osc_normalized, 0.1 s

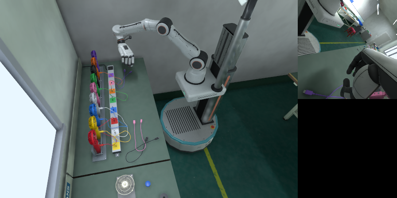R 573 -252 136, 17 20 -96, -40 91 12, 6, tips 24 47 155, 25 86 157, 9 62 105, -14 57 94, -30 56 85. Base. Camera 688 956 1137, -15 -62 -77, -97 25 -1

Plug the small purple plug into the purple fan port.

[-0.002, -0.011, -0.010, -0.071, 0.038, 0.088, 0.91, 0.000, 0.000, 0.000, 0.000, 0.000, 0.000, 0.000, 0.000, 0.000, 0.000, 0.000, 0.000, 0.000, 0.000, 0.000, 0.000, 0.000, 0.000]
